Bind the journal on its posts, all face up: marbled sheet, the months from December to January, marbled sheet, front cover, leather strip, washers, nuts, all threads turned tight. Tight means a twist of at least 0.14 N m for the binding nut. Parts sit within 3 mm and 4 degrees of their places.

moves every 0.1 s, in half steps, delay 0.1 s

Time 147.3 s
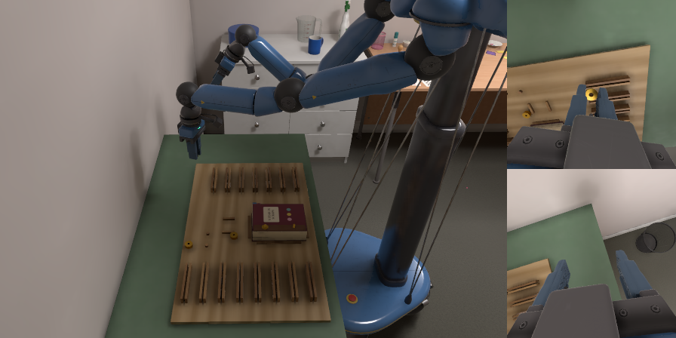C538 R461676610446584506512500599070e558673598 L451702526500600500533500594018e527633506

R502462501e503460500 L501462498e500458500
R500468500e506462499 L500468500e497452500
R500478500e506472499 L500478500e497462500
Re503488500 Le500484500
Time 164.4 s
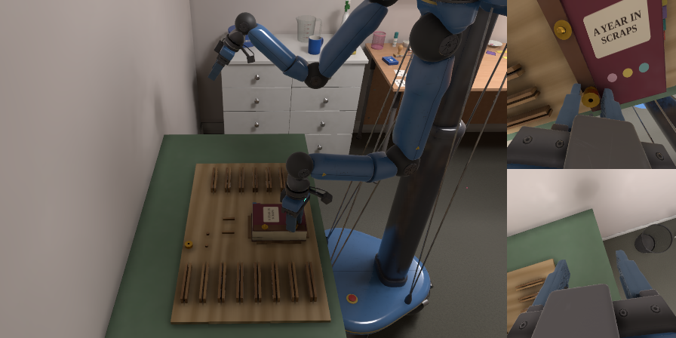C538 R462667610446584506512500599070e559662598 L531725466500600500542500591032e609676484

L500498500500382500500
L500500500500384500500
L500500500500384500500
L500500500500382500500
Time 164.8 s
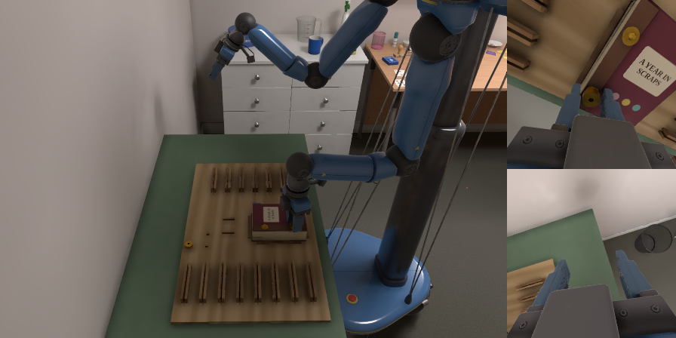C538 R462667610446584506512500599070e559662598 L531725466500600500455500589032e609676484

L500500500500382500500
L500500500500384500500
L500500500500384500500
L500498500500382500500
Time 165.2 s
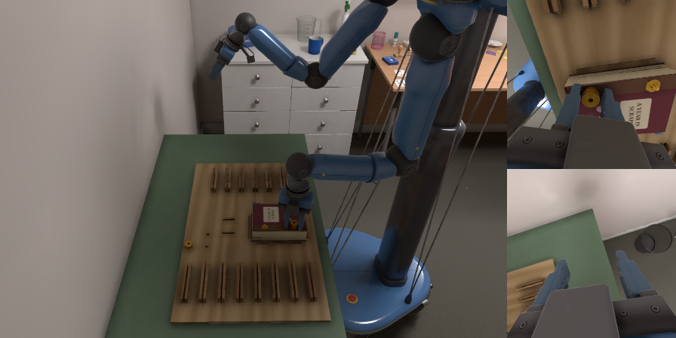C538 R462667610446584506512500599070e559662598 L531725466500600500402500521032e608676484

L500498500500382500500
L500500500499384502500
L502500501499384502500
L502500501500382500500
